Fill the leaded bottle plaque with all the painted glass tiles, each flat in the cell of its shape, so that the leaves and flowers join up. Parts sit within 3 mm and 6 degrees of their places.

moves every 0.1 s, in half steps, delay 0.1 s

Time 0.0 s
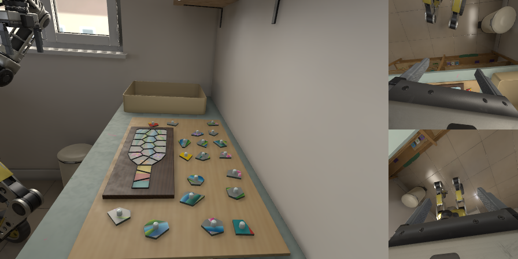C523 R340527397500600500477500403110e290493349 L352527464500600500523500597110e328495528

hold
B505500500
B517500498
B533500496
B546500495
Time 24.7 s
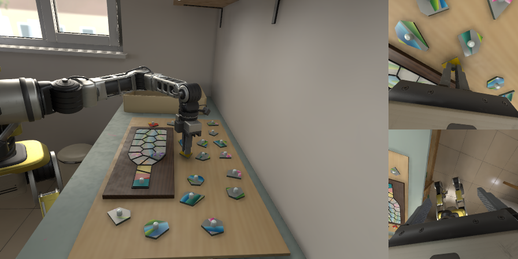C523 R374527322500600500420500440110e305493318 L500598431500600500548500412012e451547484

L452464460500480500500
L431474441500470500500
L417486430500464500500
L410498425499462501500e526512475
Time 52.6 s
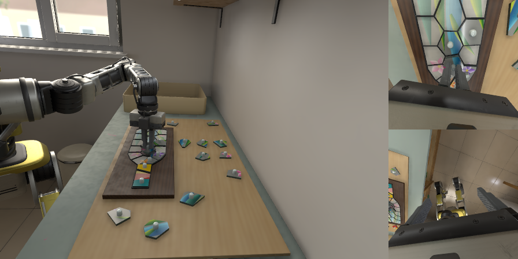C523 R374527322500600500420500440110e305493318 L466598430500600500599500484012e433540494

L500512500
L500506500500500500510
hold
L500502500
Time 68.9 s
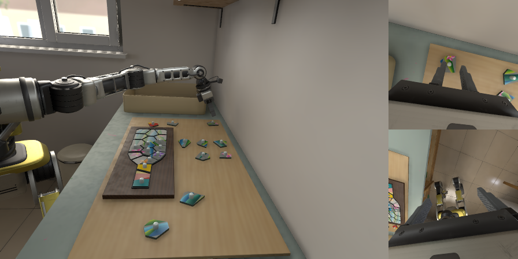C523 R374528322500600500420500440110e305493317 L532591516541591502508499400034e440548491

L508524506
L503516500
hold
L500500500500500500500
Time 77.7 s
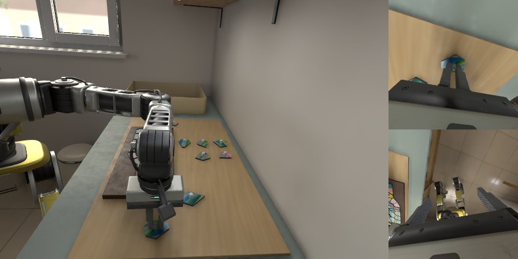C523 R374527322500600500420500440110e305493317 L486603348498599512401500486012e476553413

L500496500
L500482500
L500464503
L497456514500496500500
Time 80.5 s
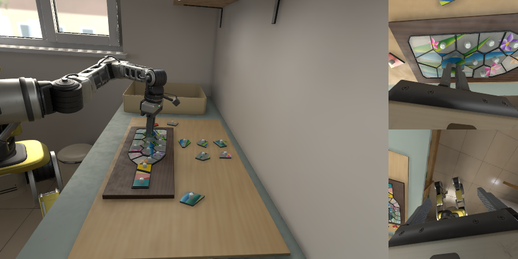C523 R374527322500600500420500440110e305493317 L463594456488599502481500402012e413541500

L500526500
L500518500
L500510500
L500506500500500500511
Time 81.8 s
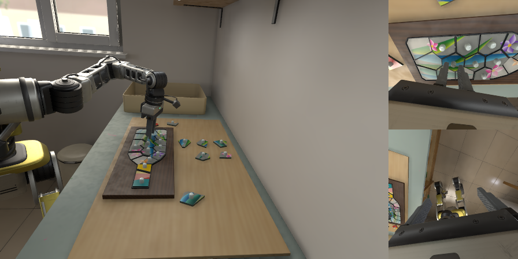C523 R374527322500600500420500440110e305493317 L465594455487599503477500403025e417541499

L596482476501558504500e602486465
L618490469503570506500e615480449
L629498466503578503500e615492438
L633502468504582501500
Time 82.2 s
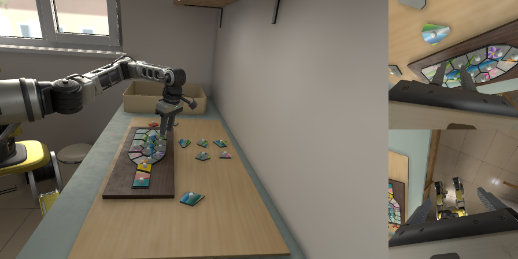C523 R374527322500600500420500440110e305493317 L486590450487599510437499423034e441539489

L633502468504582501500
L635500466506582500500
L635500466506580500500
L626500469504574499500
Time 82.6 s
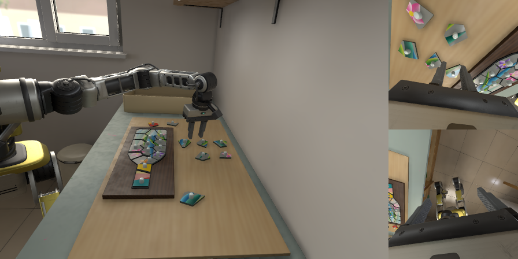C523 R374527322500600500420500440110e305493317 L515591443494598519404499473034e462549471

L613502473504568499500
L582508481506550497500e539524428
L552516488504532496500
L527520496
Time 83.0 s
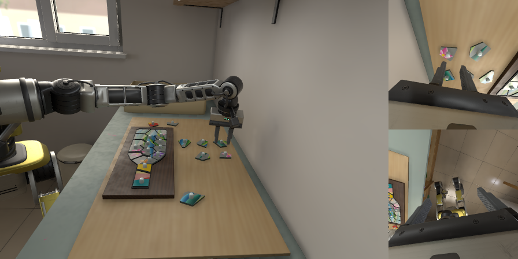C523 R374528322500600500420500440110e305493317 L534592438501598521401498513034e471556457

L508522500501504499500
L501514501
hold
hold
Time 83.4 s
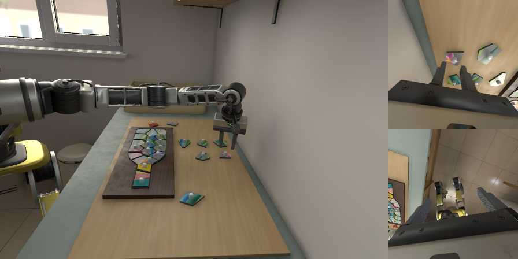C523 R374527322500600500420500440110e305493317 L538596438503597522402499519034e472557455

hold
hold
L500514500
L500526500
L500528500
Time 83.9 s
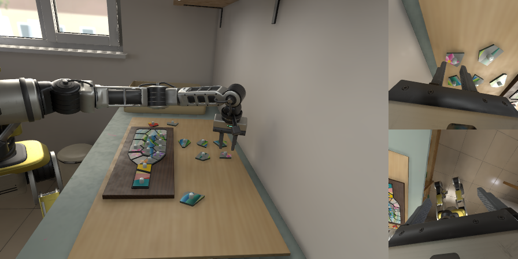C523 R374527322500600500420500440110e305493317 L538599438504597522402499519034e471557456

L499522499
L499516499
L500508500500500500467
hold
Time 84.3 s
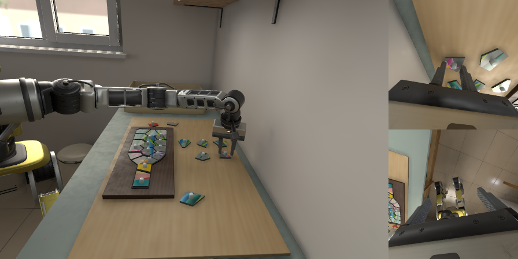C523 R374527322500600500420500440110e305493317 L538602438504597522402499519013e471558456

L500500500
hold
L500498500
L500482500
L497466500
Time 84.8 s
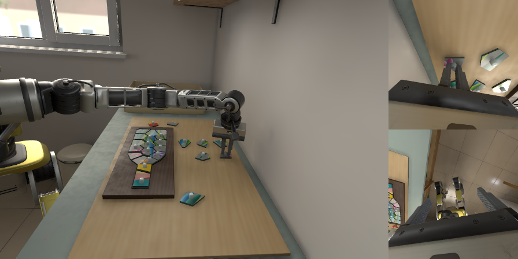C523 R374527322500600500420500440110e305493317 L538601438504597522402499519012e471558456

L486458497499496499500
L468456495500492500500
L439464492500484500500
L411476486500478500500
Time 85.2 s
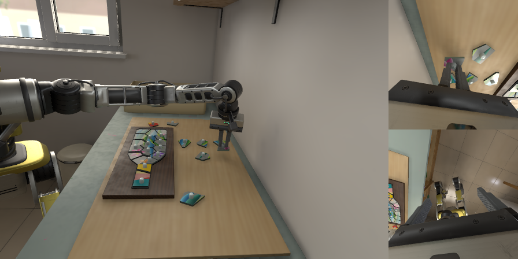C523 R374527322500600500420500440110e305493317 L531592436503597522401500513012e469555461

L390488484500472500500
L379496481500470503500
L374500480500468503500
L373502481500468503500
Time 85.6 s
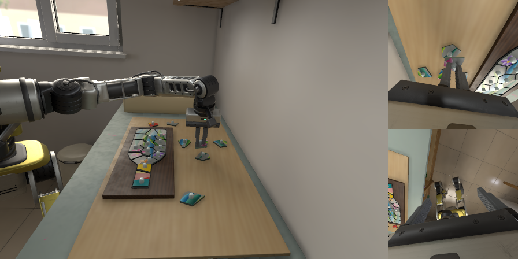C523 R374527322500600500420500440110e305493317 L506590432499597523400501492012e460548474

L374502483499468501500
L374500480497468503500
L376500479497468503500
L377500480500468503500
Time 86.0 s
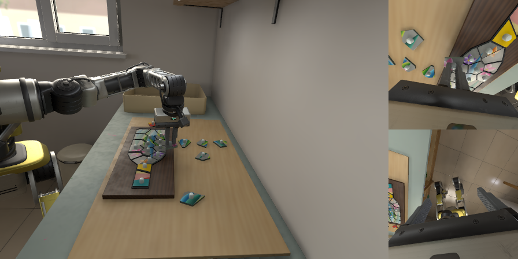C523 R374527322500600500420500440110e305493317 L479590428494598521405501469012e452542482

L384500482500470503500
L397502483499472501500
L424506488499480501500
L452510491499488501500
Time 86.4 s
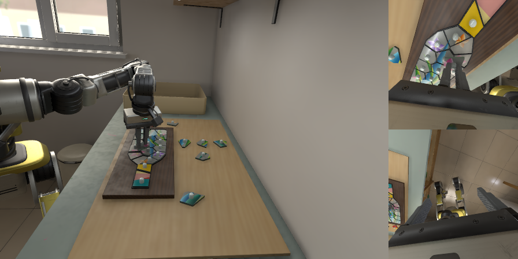C523 R374527322500600500420500440110e305493317 L458591425490597520412501452012e448540484

L477512494499494501500
L493512498
L500508500
hold
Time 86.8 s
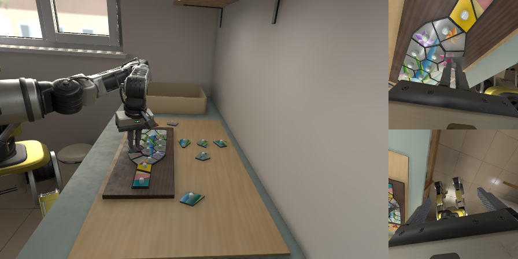C523 R374527322500600500420500440110e305493317 L455593424489597519414500450012e448539485

hold
L501512501497498500500
L500524503494496500500
L497526503494496500500
L499518501
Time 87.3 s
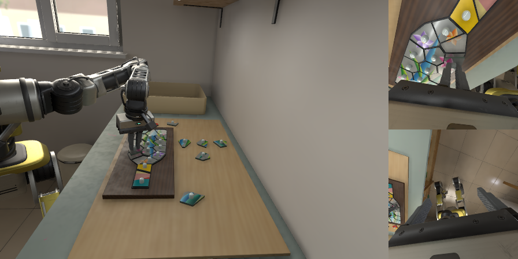C523 R374527322500600500420500440110e305493317 L455596425488598517415498448012e446538486

L500510500
L500508500
hold
L501506501
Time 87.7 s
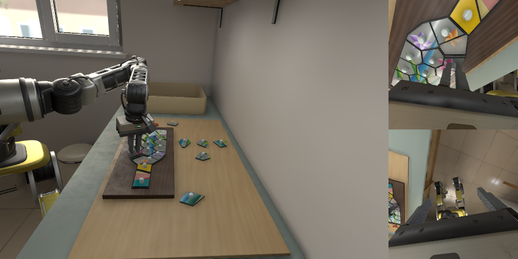C523 R374527322500600500420500440110e305493317 L455598424489598516415498448012e446538486

hold
hold
L501492501
L501482501
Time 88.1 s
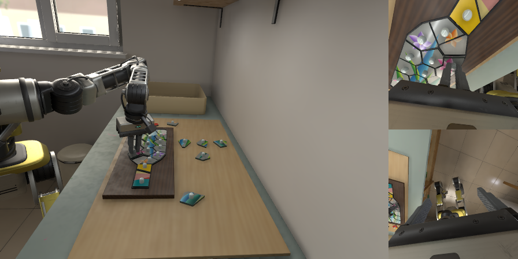C523 R374528322500600500420500440110e305493317 L455598424488598516415498448012e445538486

L500476500
L500478500
L500486500
L500492500
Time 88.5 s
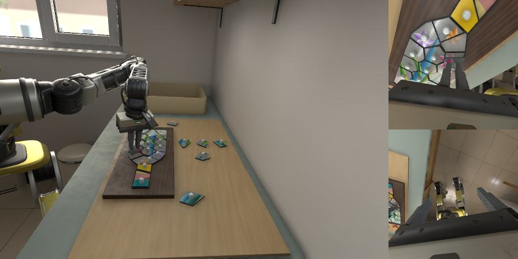C523 R374527322500600500420500440110e305493317 L455594425488598516415498448012e445538486

hold
hold
hold
L500514497501504499500
L501526496503506500500
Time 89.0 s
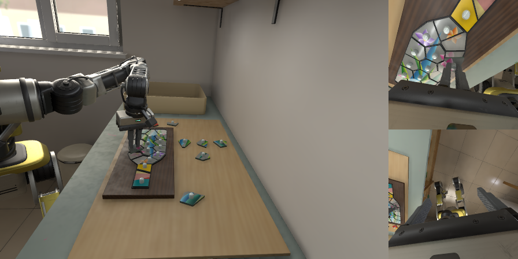C523 R374527322500600500420500440110e305493317 L455593425489598516415498448012e446538486

L501526496
L501518499
L500512500
L500506500
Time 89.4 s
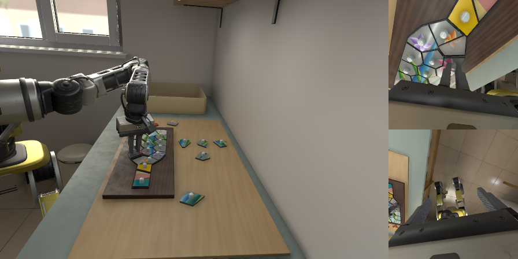C523 R374527322500600500420500440110e305493317 L455598424489598517413499450012e447538485

L500504500
hold
hold
L500504500500500500510
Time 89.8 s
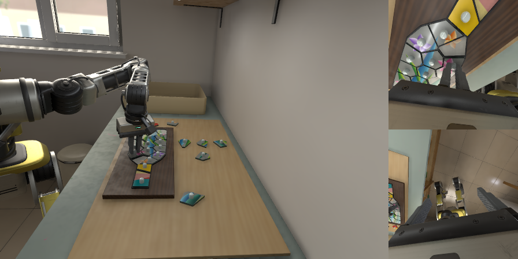C523 R374527322500600500420500440110e305493317 L455598424489598517413499450012e447538485

hold
hold
hold
L500492500
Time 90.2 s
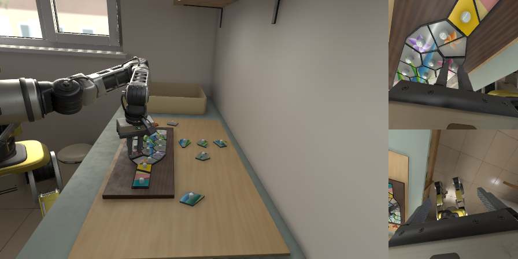C523 R374527322500600500420500440110e305493317 L455599424489598517413499450022e447538485

L500478500500500497500
L500462500
L500450500
L500450500500500500511
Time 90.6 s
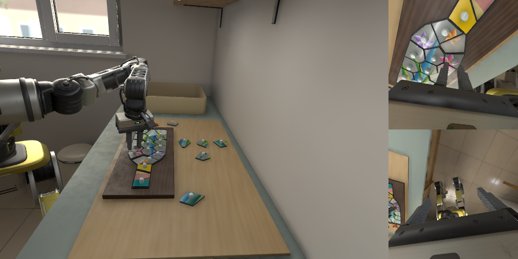C523 R374527322500600500420500440110e305493317 L455591424490598517413500450022e447538485

L500462500
L500480500
L500492500e500494497
hold
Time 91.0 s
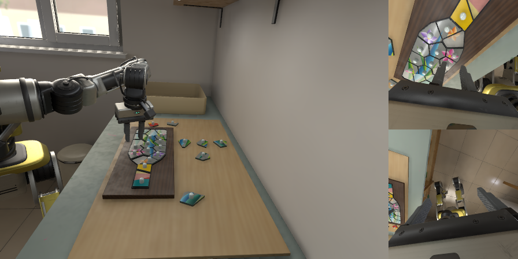C523 R374527322500600500420500440110e305493317 L455586424490598517413500450033e447539485

hold
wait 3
B500500505
B500500519
B500500536
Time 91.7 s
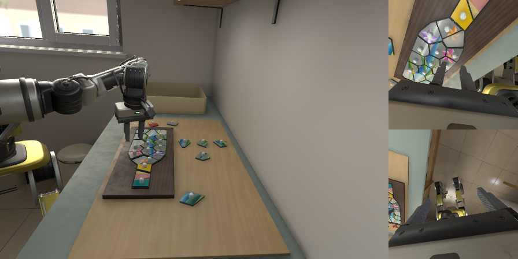C523 R375527322500600500420500439110e307493316 L455586425490598517414500449033e445538487

R501500501 L500502503 B500500546
B500500544
L500500500 B500500531
hold
